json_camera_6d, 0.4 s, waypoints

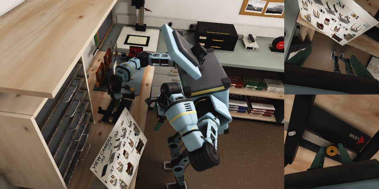R -180 62 1534, -3 73 68, 45 62 -64, 38. L 67 128 1077, -29 71 64, -4 -68 73, 110. Base. Camera 1175, 3 -73 -68
{"right": {"position": [-0.180, 0.062, 1.534], "rotation": [0.891, -0.287, 0.351, 0.453, 0.618, -0.643], "gripper": 0.038}, "left": {"position": [0.067, 0.128, 1.077], "rotation": [-0.956, -0.188, -0.227, -0.040, -0.680, 0.732], "gripper": 0.110}, "base": [0.000, 0.000, 0.000]}

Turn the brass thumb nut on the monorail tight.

{"right": {"position": [-0.180, 0.062, 1.534], "rotation": [0.894, -0.284, 0.347, 0.448, 0.619, -0.645], "gripper": 0.022}, "left": {"position": [0.066, 0.128, 1.077], "rotation": [-0.956, -0.188, -0.227, -0.040, -0.680, 0.732], "gripper": 0.110}, "base": [0.000, 0.000, 0.000]}
